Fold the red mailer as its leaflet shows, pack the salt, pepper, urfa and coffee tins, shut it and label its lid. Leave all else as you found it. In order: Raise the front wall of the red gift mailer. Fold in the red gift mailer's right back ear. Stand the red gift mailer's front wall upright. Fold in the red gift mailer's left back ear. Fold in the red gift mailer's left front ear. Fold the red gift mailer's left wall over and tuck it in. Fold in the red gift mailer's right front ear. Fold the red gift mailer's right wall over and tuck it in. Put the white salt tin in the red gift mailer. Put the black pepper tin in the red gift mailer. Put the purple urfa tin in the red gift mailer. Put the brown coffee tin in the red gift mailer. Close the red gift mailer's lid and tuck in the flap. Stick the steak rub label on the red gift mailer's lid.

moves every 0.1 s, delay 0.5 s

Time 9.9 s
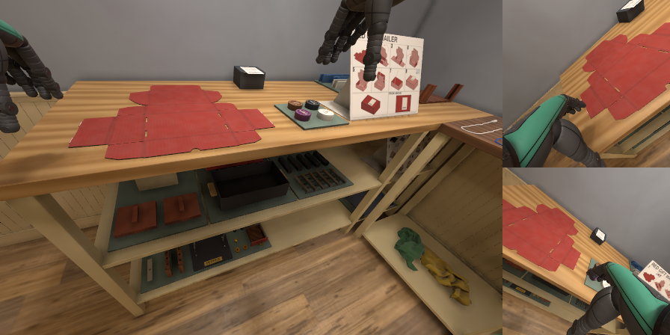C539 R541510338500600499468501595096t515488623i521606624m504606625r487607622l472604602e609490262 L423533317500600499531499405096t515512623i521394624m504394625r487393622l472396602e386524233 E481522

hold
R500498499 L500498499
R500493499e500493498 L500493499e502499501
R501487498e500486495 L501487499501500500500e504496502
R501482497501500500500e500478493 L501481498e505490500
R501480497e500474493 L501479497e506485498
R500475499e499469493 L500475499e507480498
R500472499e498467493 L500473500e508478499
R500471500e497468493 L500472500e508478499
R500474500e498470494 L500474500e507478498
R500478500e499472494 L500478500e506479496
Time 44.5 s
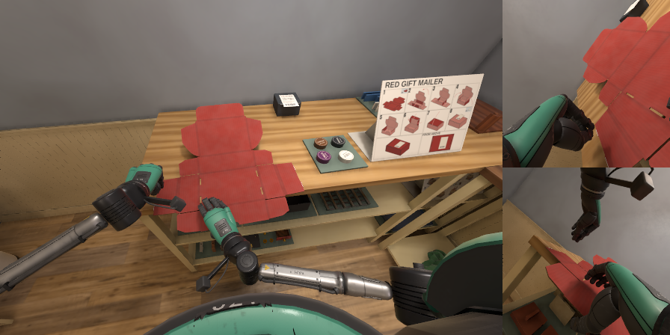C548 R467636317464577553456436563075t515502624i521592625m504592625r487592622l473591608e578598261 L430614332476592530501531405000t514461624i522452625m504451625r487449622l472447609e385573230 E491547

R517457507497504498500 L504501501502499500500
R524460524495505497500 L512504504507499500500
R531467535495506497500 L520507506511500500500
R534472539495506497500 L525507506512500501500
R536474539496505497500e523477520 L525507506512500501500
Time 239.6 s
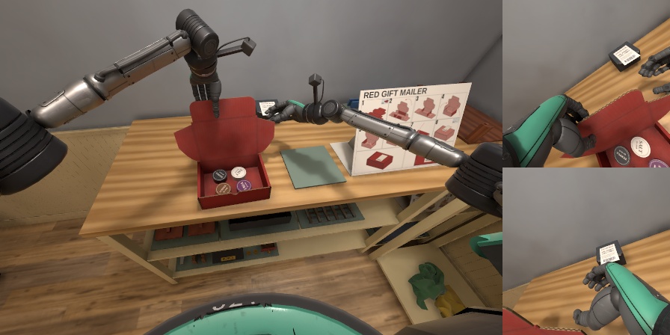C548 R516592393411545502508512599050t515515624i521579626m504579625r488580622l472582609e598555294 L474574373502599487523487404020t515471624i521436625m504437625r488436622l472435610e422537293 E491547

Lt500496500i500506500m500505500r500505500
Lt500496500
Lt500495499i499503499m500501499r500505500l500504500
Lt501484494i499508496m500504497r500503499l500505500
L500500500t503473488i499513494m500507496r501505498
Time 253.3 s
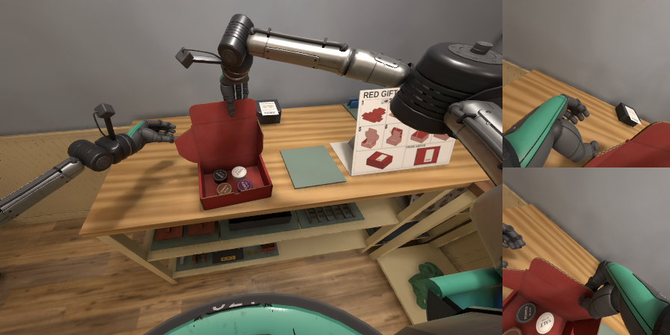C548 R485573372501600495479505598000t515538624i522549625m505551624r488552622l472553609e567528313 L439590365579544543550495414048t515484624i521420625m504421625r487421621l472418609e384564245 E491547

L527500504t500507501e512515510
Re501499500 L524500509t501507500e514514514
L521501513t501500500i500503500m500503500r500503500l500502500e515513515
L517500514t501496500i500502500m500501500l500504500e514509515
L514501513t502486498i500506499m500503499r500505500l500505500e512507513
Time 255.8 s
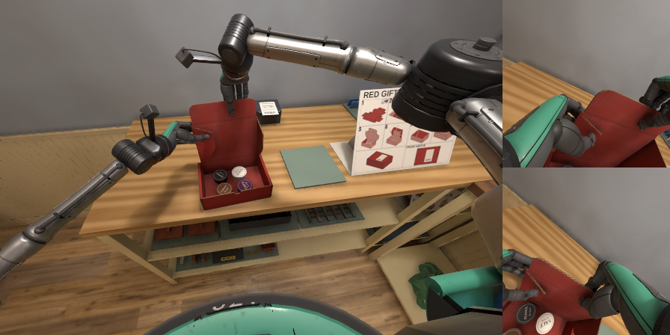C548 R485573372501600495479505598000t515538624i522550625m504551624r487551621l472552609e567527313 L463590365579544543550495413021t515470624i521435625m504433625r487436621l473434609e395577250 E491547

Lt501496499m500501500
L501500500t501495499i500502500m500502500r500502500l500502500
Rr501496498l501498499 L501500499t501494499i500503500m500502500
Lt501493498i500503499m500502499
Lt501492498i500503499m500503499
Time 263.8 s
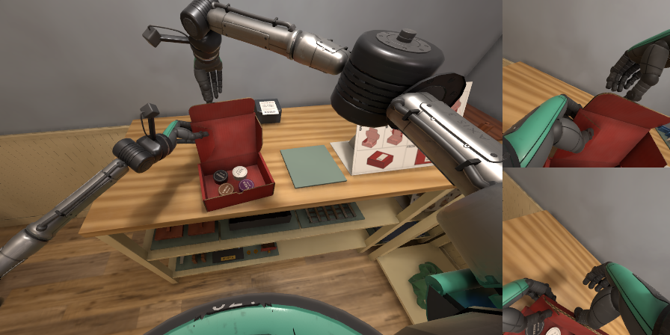C548 R468569377505599486472514595044t515520624i521578625m504578625r487579621l473581609e543525312 L463590366580543542549495413002t516461622i520443624m503443624r488443622l473440609e396578251 E491547

R503517491503500501500t499486501
R502517493503500501500t499485501
R501514496t499487500
R501509499501500500500t500490500
Rt500494500
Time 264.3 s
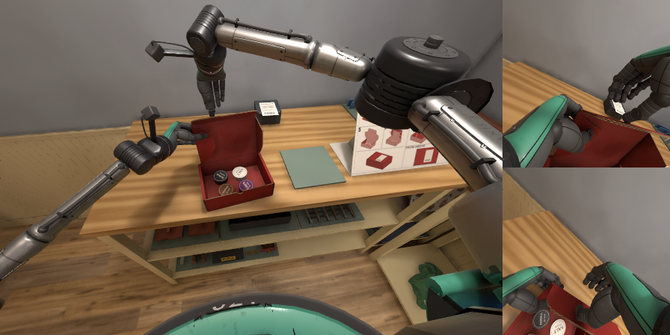C548 R471572370503599490471510595042t515522624i521578625m504578625r487579621l473581609e552526314 L463591366580543543549495413003t515461623i520444624m503444624r488443622l473440609e396578251 E491547

Rt500498500 Li501519490r501505498l500501500
Rt501500500 Lt499472486i501519491
Rt500502500 L501500501496498499500t499485494i500509496m501504498r500502499
Rt500503500 L502496500492497498500t499500500i498500500m500499500r499500500l500500499
Rt501504500 L503500499492497498500t500501500i499499500r500499500l500499500
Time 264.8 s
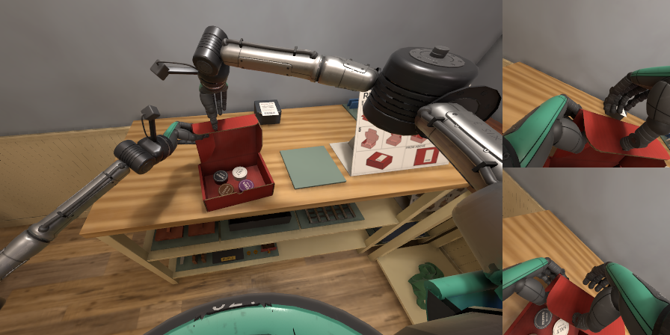C548 R472578367502600494471507596055t515509624i521578625m504578625r487579621l473581609e557529314 L463591366580543543549495413002t515461623i519444624m503443624r487443622l473440609e396578251 E491547

Rt501506500 L503509498t500501500i499498500m500499500r500499500l500499500
R500503501501500500500t501507500 L503517497498499500500t501501500i500498500m500498500r501499499l500499500
R501506501503500501500t501503500m500499500l500499500 L503523497t500502500i499497500m500498500r500498499l500499500
R501509500504500501500t501507500i500498500m500498500r500498500l500498500 L502519498i500498500m500498499
R502511500505500501500t500506500l500497500 L500514499t500501499i500500499r500499500l500500499
R501511500505501501500t500506500i500496500m500496500r500495500l500496500 L500508500i500502500
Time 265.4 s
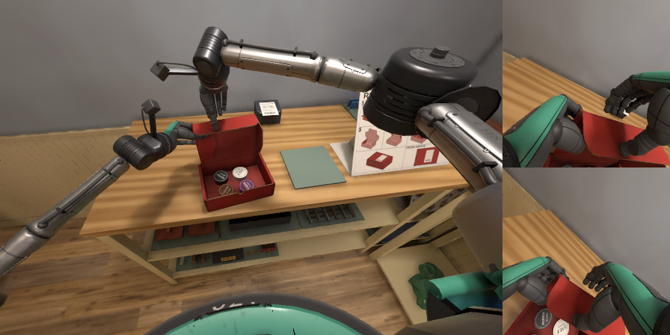C548 R472578367502600493471507595055t514508624i521578625m504578625r487579621l473581609e557529313 L464590366579545542552488415006t514463623i519442624m503442624r487441622l472438609e396577252 E491547

R501511499505501501500t500505500i500496500m500496500l500496500 L500504500t500499499
R501509499505500502500t499505500i500495500m500495500r500495500l500495500e506501500 Lt500498500i502497501m500498501r500502500l500499500
R501508499504500502500t500505500i500496500m500496500r500496500 Lt501490498i502500499m501501500e497499501
R501507500503500501500t500505500i500496500m500499500r501500500l500495500 Lt502483495i502505498m501503499
R500506500503500500500i500496500m500501500r500501500 Lt501488497i501504499m500502500
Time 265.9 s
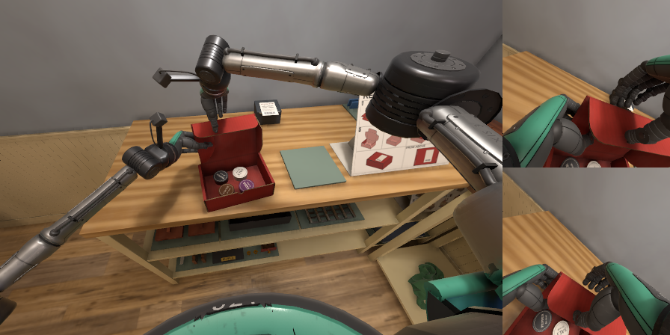C548 R472580367501600498471502596048t515514624i521577625m504577625r487577622l473579609e559531314 L465599365579545542552486416012t515467623i519440624m504439624r487438622l473436609e398580250 E491547

R500506500502500500500t499505500i500501500l499500500 Lm500501500r501503499
Rt499506500i500501500 Lt501493498m500501500l499499500
Lt501496499i500500501m500501500r500502499
R501503501500500500500t501517496i500490498m500495499r500498500l500498500 Lt500499500i500499501m500500501
Rt503532489i499481495m500490497r500496499 Lt500501501i500498501m500499501
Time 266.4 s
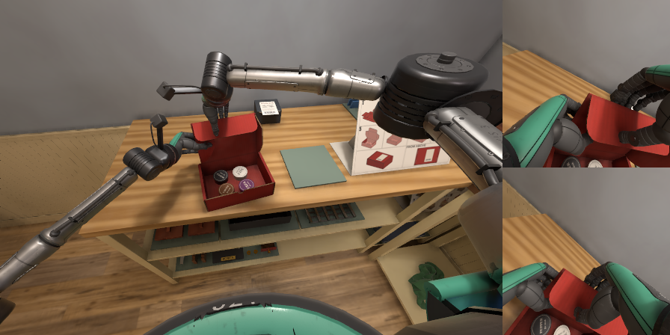C548 R472583366498600505472495596038t516519625i521571625m504572625r488573622l473573609e562531313 L465599365579545542552486416007t515462622i520441623m504439624r487439622l473435609e398580250 E491547

Rt505540482i499476492m501488496r500494499l501497500 Lt500502500i500498500r500501500
Rt503526489i499481494r500495499l500497500 Lt500502500i500497500m500499500
Rt501510497i500485496m500493499l500498500
R500502500t499500501i500489498m500496500 Lm500499500
Rt499493503i500494499m500498500r500500501l500499500 L500500498t500501500m500498500r500499500l500499501
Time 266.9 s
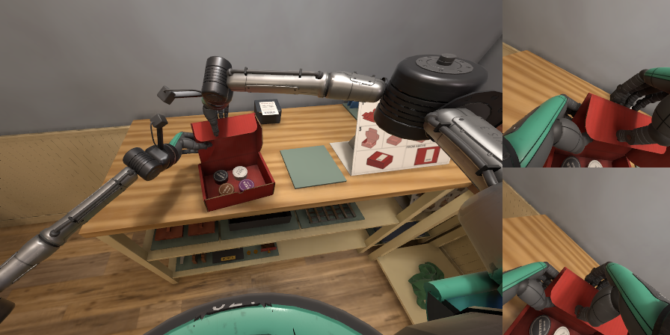C548 R472584366498600507471493596033t515524625i521571625m504572625r487573622l472574609e562531313 L465599365579545542552486416007t515463623i521441625m504440624r487439622l472434609e398580250 E491547

Rt498491503i500496499m501500500 L499500497499500500500t500504501i500497501m500496501r500495500l500498501
Rt498490503i500498499m500501500 L494500495t500507501i500495501m500494501r500491500l500496500
Rt499492502i500499500 L489500494m500496500r500494500l500498500
Ri500501500m499502500 L484500491t501507500i500494500m500494500r500493500l500495500
Rt500497501m500502501 L480499491t501502500i500499500m500499500r500498500l500499500
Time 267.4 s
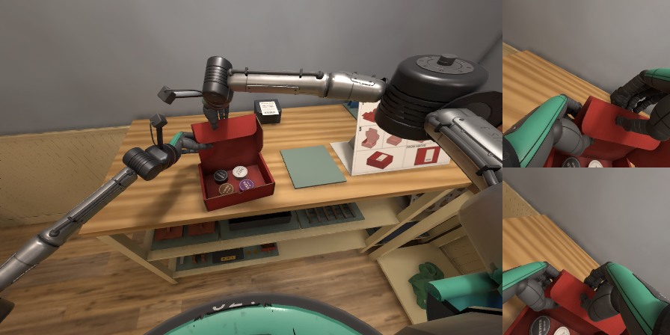C548 R472584366498600507471493596006t516543620i521563625m504564624r487567621l472571609e562531313 L464599365579545542552486416014t515467624i521437625m504438625r487440622l472434609e398580250 E491547

Rt501497501i500501500 L477499490t500505500i500495500m500495500r500495500l500495500
R501503498 L478499491501501501500t500502500i500498500m500498500r500498500l500498500
R505505488498500500500t501498501 L484498493503505505500t500506500i500494500m500494500r500494500l500494500
R509507478497500501500 L490497495506509510500
R510508474504500504500t500499500i500499500 L494496495508512513500
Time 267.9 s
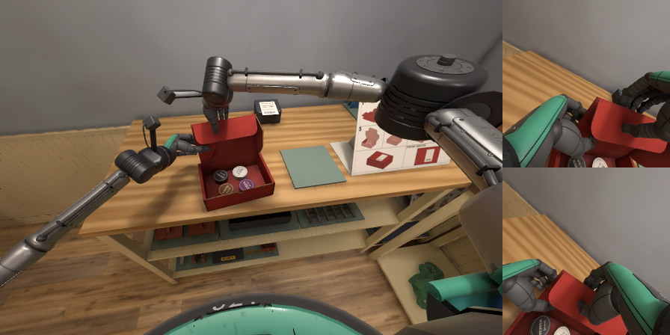C548 R472584366498600507471493596019t514531623i521564625m504565624r487567622l472570609e562531313 L461599362579546541552486416028t515475624i521432626m504432625r487431622l472429609e394578247 E491547

R510509474512499507500t500499500 L495496495508512514500
R509510475516499508500 L495495495508512514500
R508511477517499509500i500499500e523513493 L495495495508512514500
R507512479518499509500e520515493 L495495495507511514500
R507514480518498509500e518520492 L495496495507511514500
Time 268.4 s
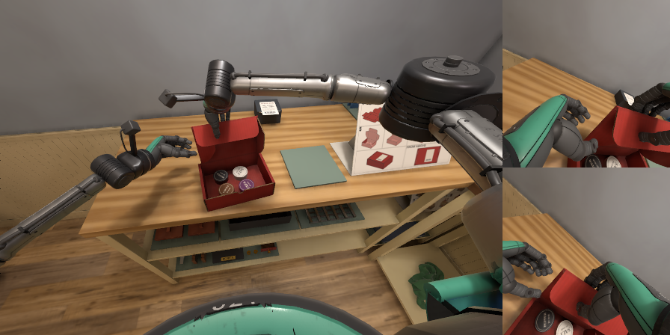C548 R474585361497600505471495596024t515527624i521566625m504567625r487567622l472570609e565532313 L451598357578549539548493412041t515481624i521425626m504425626r487424622l472422609e387571242 E491547

R507516481518498509500e514524492 L495497495508512514500
R507517481518498509500e512524492 L495495495508512514500
R506519483518497509500 L494495495508511514500e493478501
R506520484519497509500 L494495494508510514500e494479500
R505521485519497509500 L494496493508510514500
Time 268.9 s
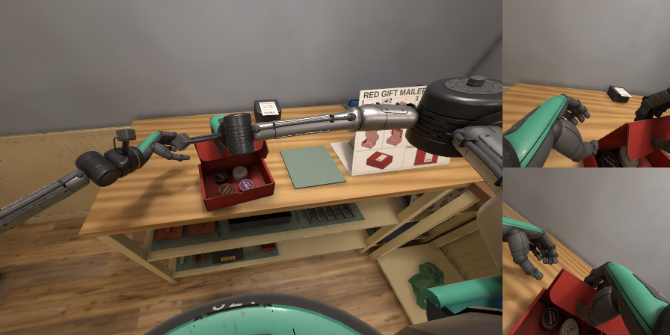C548 R478589350483594530473467590027t515526624i521567626m504567625r487568622l472570609e577538310 L448597355571563531528515405043t515482624i521424626m504424626r487423622l472422609e381561242 E491547

R504523487519497508500 L495496492508509515500
R504523488519497508500 L494495492509508516500
R503522490517497507500 L494495491509507516500
R502514494511498505500 L492495489510504516500
L492495487510500515500
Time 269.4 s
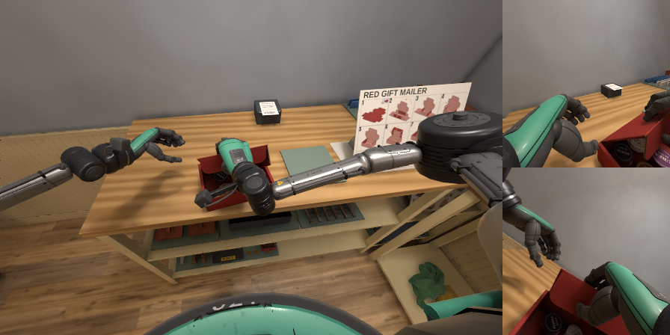C548 R480596342468576556477436574027t515526624i521567626m504568625r487568622l472570609e583549306 L445595352560575528503533406043t515482624i521424626m504424626r487423622l472422609e377550243 E491547

L491495485510495514500
R499501501 L490495484511491513500
L490494484512489512500e499508475
L491494486511490510500e500507479
Re498498502 L494496492507493506500e500503489
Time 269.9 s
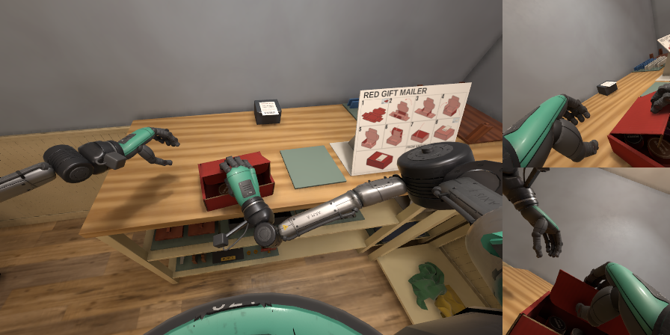C548 R482604336457553573484416552028t515525624i521567626m504568625r487568622l472570609e582561301 L441593347541585534481545413043t515482624i521424626m504424626r487423622l472422609e375546238 E491547

hold
hold
hold
hold
hold
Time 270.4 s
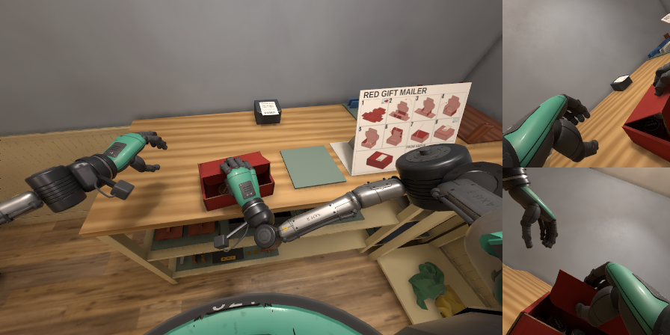C548 R482604336456553573484416551028t515525624i521567626m504568625r487568622l472570609e582562301 L435590340516583553481556419043t515482624i521424626m504424626r487423622l472422609e374548227 E491547

hold
L501500500
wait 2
R500502500
R502506500502500500500
R503510499503499499500t500501500i500499500m499500500
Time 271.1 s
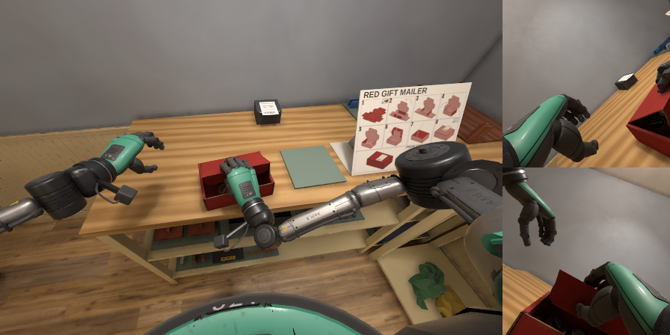C548 R482604336456553573484416551028t515525624i521567626m504568625r487568622l472570609e581561302 L435590339513582556482557420043t515482624i521424626m504424626r487423622l472422609e374549226 E491547

R504512497500498497500m499500500
R504510496494498494500t499500500i500501500m500501500r500501500l500501500 L500500500
R503505498489499492500t499499500m501501500r500501500l500502500
R503501499485499491500t499501500i500499500m501499500l500501500e509484503
R502499499483499491500t499501500i500499500m500499500l500501500
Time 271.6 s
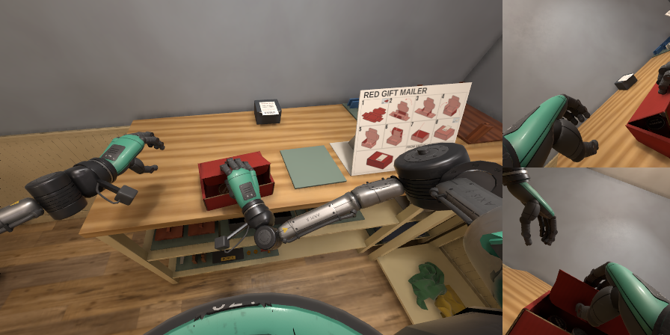C548 R482606336456552574484415550028t515525624i521567626m504568625r487568622l472570609e581561302 L435590339513582556482557420043t515482624i521424626m504424626r487423622l472422609e374549226 E491547

R502498499483499491500t499498499i500502499m500503499r500504500l500504500
R502497498483499490500t499493499i500508499m500508499r500509500l500509500
R502497498483499490500t499499499i499503499m500502499r500502500l500502500e504478505
R501497498483499491500t500496500i499506499m500505500r500505500l500504500
R501498498484499491500t500497500i500505499m500504500r500505500l500504500
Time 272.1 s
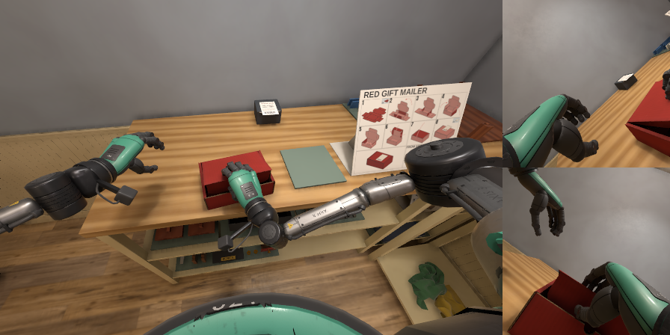C548 R484609334461567563473426562034t516521625i521571626m504570626r487569622l473571609e584559302 L435590339513582556482557420043t515482624i521424626m504424626r487423622l472422609e374549226 E491547

R501503496487499492500m500504500l500505500
R502507495491499493500i500500501
R501511495495499495500e495496504
R501512497497499496500m500498500
R501513497498499496500i500498500m500497500
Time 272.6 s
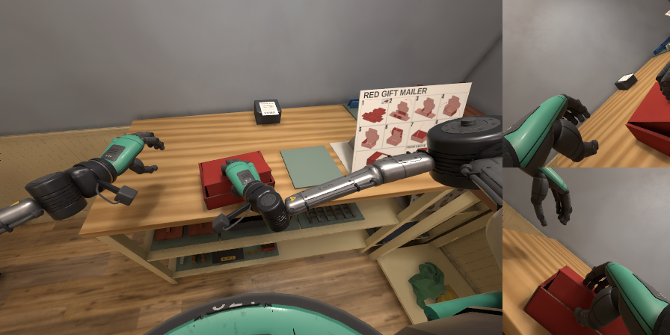C548 R485609332473588539461453579047t515516624i521579625m504578625r487576622l473578609e587549304 L435590339513582556482557420043t515482624i521424626m504424626r487423622l472422609e374549226 E491547

R501511498498500496500i500498500
R501510499499500497500m500496500
R500508499m500495499
R500506499500500499500
R500505499500500499500m500496500
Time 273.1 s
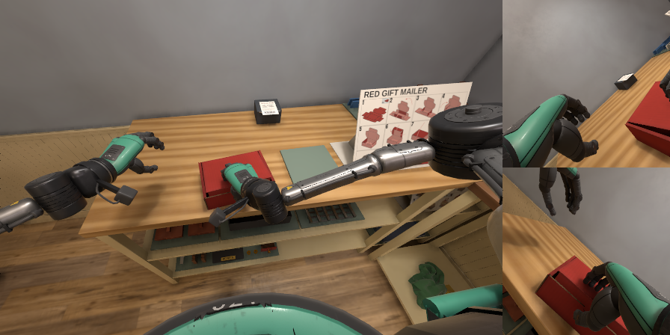C548 R486613330482594528456467583053t515514624i521581626m504583625r487580622l473582609e586545305 L435590339513582556482557420043t515482624i521424626m504424626r487423622l472422609e374548225 E491547

R500504500m500496500
hold
hold
R501491500
R504481501e506486500
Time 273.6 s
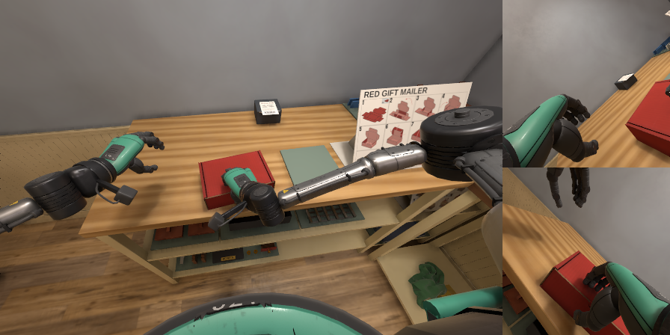C548 R486617329485595527454469583051t515514624i521579626m504580625r487580622l473582609e584546306 L435589339513582556482557420043t515482624i521424626m504424626r487423622l472422609e374548225 E491547

R513473507m500500501
R524474512m500502500
R532475515m500502500
R533478515m500502500
R521486511
R508494505
